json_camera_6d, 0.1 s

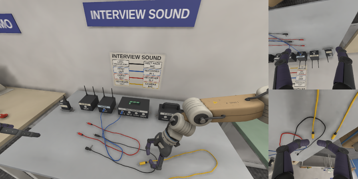R 64 314 469, -47 79 39, 18 52 -83, 18, tips 0 -18 131, 0 17 131. L -453 166 415, 13 48 87, -96 -14 22, 126, tips 0 75 146, 0 -74 147. Base. Head -5 32. Camera 560, 0 -85 -53
{"right": {"position": [0.064, 0.314, 0.469], "rotation": [0.863, 0.320, 0.391, 0.184, 0.521, -0.833], "gripper": 0.018, "thumb": [0.000, -0.018, 0.131], "index": [0.000, 0.017, 0.131]}, "left": {"position": [-0.453, 0.166, 0.415], "rotation": [-0.229, 0.867, -0.443, -0.964, -0.141, 0.224], "gripper": 0.126, "thumb": [0.000, 0.075, 0.146], "index": [0.000, -0.074, 0.147]}, "base": [0.000, 0.000, 0.000], "head": [-0.087, 0.558]}

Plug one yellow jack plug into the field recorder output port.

{"right": {"position": [0.063, 0.316, 0.471], "rotation": [0.863, 0.320, 0.391, 0.184, 0.522, -0.833], "gripper": 0.018, "thumb": [0.000, -0.018, 0.131], "index": [0.000, 0.018, 0.131]}, "left": {"position": [-0.453, 0.166, 0.415], "rotation": [-0.229, 0.867, -0.443, -0.964, -0.140, 0.224], "gripper": 0.126, "thumb": [0.000, 0.075, 0.146], "index": [0.000, -0.074, 0.147]}, "base": [0.000, 0.000, 0.000], "head": [-0.087, 0.558]}
